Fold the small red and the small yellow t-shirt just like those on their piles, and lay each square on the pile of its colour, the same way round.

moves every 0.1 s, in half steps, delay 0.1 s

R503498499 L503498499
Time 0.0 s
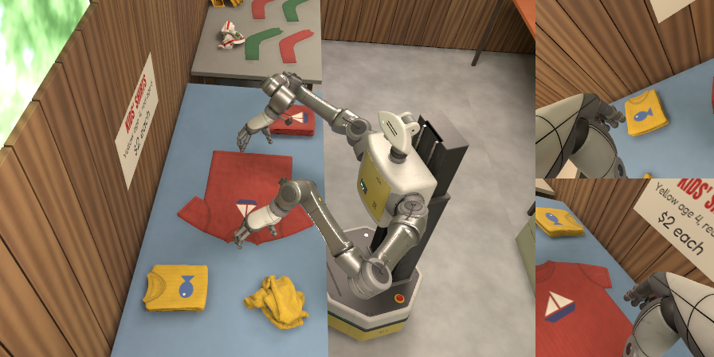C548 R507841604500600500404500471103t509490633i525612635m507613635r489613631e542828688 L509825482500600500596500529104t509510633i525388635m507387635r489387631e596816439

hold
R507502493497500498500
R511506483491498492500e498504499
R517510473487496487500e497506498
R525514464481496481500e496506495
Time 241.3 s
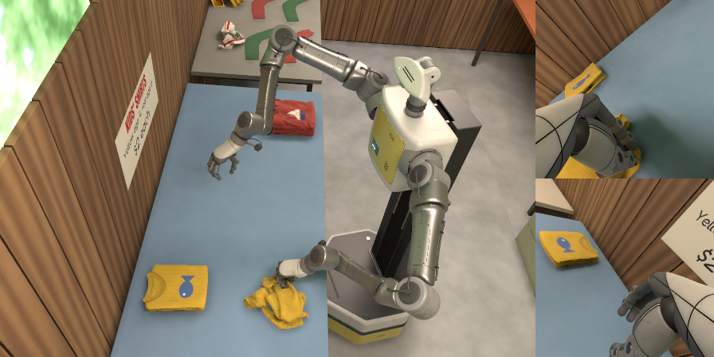C548 R478842564500600500410500456039t514523634i525578635m506579635r488579632e529749650 L539891480500600500599500486001t516462635i525446636m507442636r489446632e626809420

Lt501492499m500507499
Lt502488496i498505498m500504498
Lt504469487i496514493m499510494
Lt507454475i493522488m498514491
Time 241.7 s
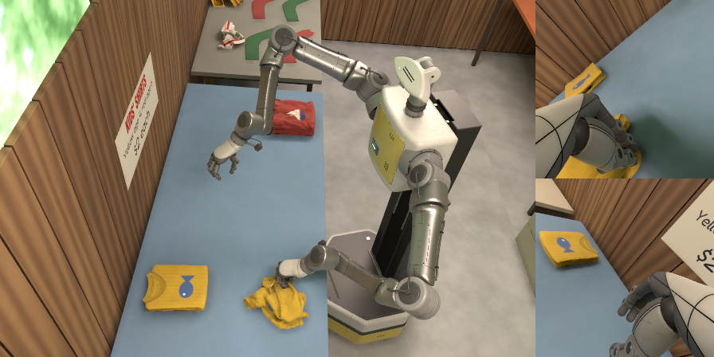C548 R478842564500600500410500456039t514523634i525578635m506579635r488579632e529749650 L539891480500600500599500486000t517460635i524449635m507446636r489448631e626809420

L502496501t508449470i493526485m498515491
L502490501t508450471
L502486501t507452471i494522487
L500482500t507452471i493521487
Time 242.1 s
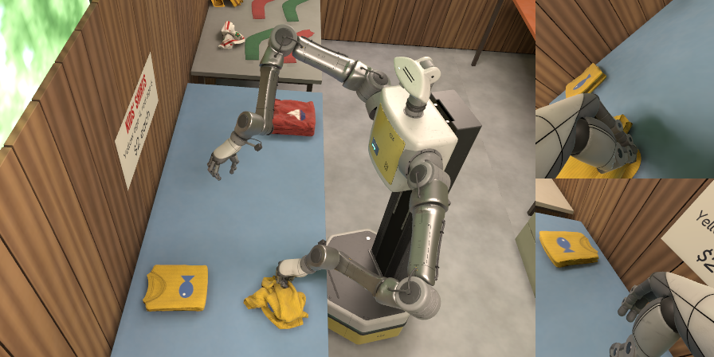C548 R478842564500600500410500456039t514523634i525578635m506579635r488579632e529749650 L539890479500600500599500486000t517457635i524452634m508445636r489448631e626808420

L500478500t507452471
L501474498t507453471
L501474498t507453471
L502474501t507453471
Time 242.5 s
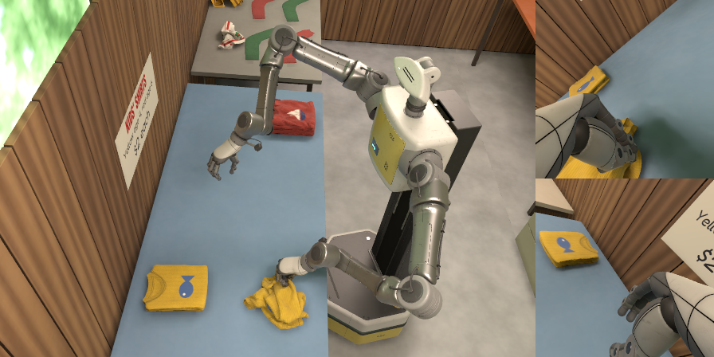C548 R478842564500600500410500456039t514523634i525578635m506579635r488579632e529749650 L539885479500600500599500486000t517457635i525450634m508445636r489448631e626805419

L500476500t507453471
L500480500t507453471
L502486501t507453471
L502490501t507453471
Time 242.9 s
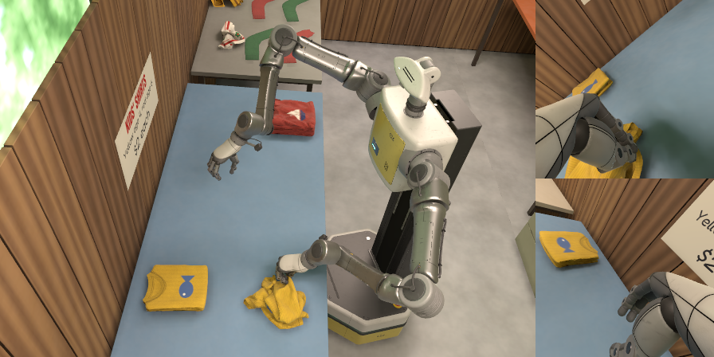C548 R478842564500600500410500456039t514523634i525578635m506579635r488579632e529749650 L538881479500600500599500486000t517456635i525450634m508445636r489449631e626802418

Lt507453471
Lt507453471
Lt507453471
Lt507453471
Lt507453471
Lt507453471
Lt507453471
Lt507453471
Lt507453471
Lt507453471
Lt507453471
Lt507453471
Lt507453471
L501496503t507453471
R501498506 L501488503t507453471
R504498509 L499480502t507453471e492480497
